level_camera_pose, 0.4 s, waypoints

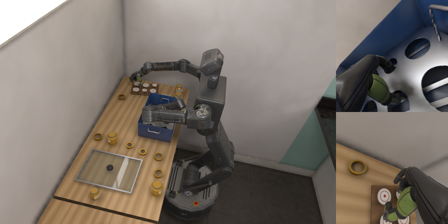R -151 1255 1669, 0 100 0, -86 1 51, 33, tips 15 14 109, 16 80 110, 6 44 74, -10 40 66, -21 39 60. L 55 1312 1334, -15 99 -3, 98 14 -14, 64, tips 15 -7 124, 24 -87 125, 6 -87 126, -10 -40 65, -22 -39 59. Base. Camera 1348, 6 68 73, 100 -9 0
R462814667500600500414501551033t500500500i500500500m500500500r500500500l500500500 L514828584485599497598514486064t500500500i500500500m500500500r500500500l500500500 B500500500

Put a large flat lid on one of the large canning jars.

R462822672500600500426500568034 L514828584485599498598514486064r500500501l500500501
